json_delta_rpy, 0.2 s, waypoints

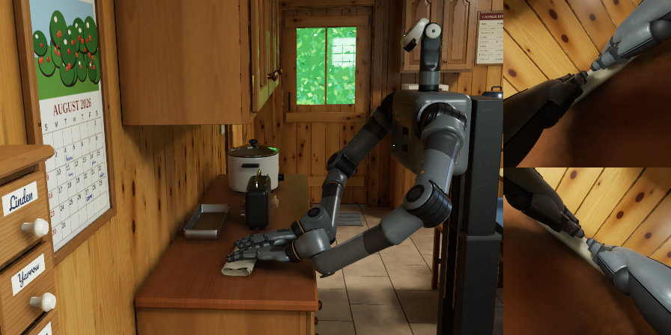R 572 69 873, 42 6 -91, 91 1 42, 29, tips 58 103 74, 33 143 97, 6 154 100, -22 145 96. L 591 182 873, 39 -17 -91, -88 24 -42, 29, tips 58 -103 74, 33 -143 96, 6 -153 101, -22 -146 94. Base. Camera 607 1682 1519, 0 -98 -20, -100 0 -2

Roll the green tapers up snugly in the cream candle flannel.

{"right": {"position": {"x": 28.8, "y": -4.6, "z": -6.7}, "rotation": {"roll": 0.0, "pitch": 1.4, "yaw": 0.0}, "thumb": {"thumb_x": -0.1, "thumb_y": 0.4, "thumb_z": 0.2}, "index": {"index_x": 0.0, "index_y": 0.6, "index_z": -1.5}, "middle": {"middle_x": 0.0, "middle_y": 0.6, "middle_z": -1.4}, "ring": {"ring_x": 0.0, "ring_y": -0.8, "ring_z": 0.8}}, "left": {"position": {"x": 27.6, "y": -3.4, "z": -3.7}, "rotation": {"roll": 0.0, "pitch": 0.7, "yaw": 0.1}, "thumb": {"thumb_x": -0.2, "thumb_y": -0.1, "thumb_z": 0.0}, "index": {"index_x": -0.1, "index_y": 0.1, "index_z": 0.3}, "middle": {"middle_x": 0.0, "middle_y": 0.1, "middle_z": 0.4}, "ring": {"ring_x": 0.0, "ring_y": 2.0, "ring_z": 3.6}}}
